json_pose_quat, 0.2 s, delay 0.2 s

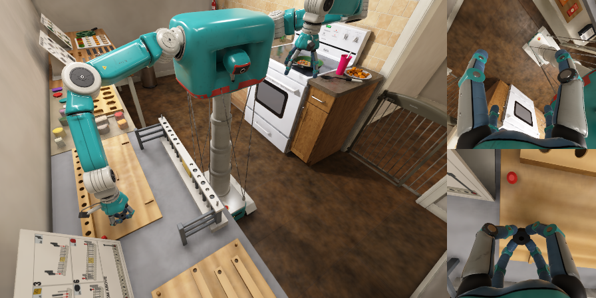R 330 -635 59, 0 0 -100, -79 61 0, 22, tips 0 -18 121, 18 0 121, 0 17 121, -18 0 121. L 329 151 446, 0 0 -100, 0 -100 0, 126, tips 0 73 123, 73 0 123, 0 -73 123, -73 0 123. Base. Camera 836 -542 764, -60 41 -69, 54 84 3
{"right": {"position": [0.330, -0.635, 0.059], "rotation": [0.001, 0.443, -0.897, 0.002], "gripper": 0.022, "thumb": [0.000, -0.018, 0.121], "index": [0.018, 0.000, 0.121], "middle": [0.000, 0.017, 0.121], "ring": [-0.018, 0.000, 0.121]}, "left": {"position": [0.329, 0.151, 0.446], "rotation": [0.001, -1.000, -0.001, 0.001], "gripper": 0.126, "thumb": [0.000, 0.073, 0.123], "index": [0.073, 0.000, 0.123], "middle": [0.000, -0.073, 0.123], "ring": [-0.073, 0.000, 0.123]}, "base": [0.000, 0.000, 0.000]}

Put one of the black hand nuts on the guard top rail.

{"right": {"position": [0.353, -0.597, 0.090], "rotation": [-0.001, 0.653, -0.757, -0.011], "gripper": 0.007, "thumb": [0.000, -0.007, 0.116], "index": [0.001, 0.000, 0.112], "middle": [0.000, 0.001, 0.112], "ring": [-0.001, 0.000, 0.112]}, "left": {"position": [0.330, 0.151, 0.446]}}
